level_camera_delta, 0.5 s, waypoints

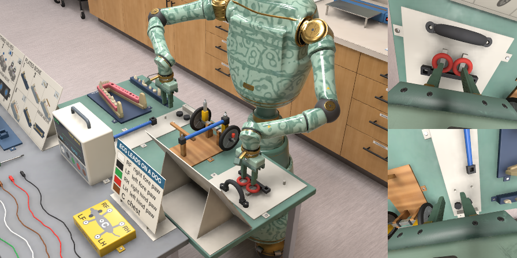R -138 1069 1785, 1 100 0, -62 1 79, 37. L 189 1151 1353, 0 100 -1, -62 0 78, 42. Base. Camera 1202, -1 56 83, 100 2 0

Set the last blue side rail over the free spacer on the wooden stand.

R424580534500500501500 L500500500 B500500500
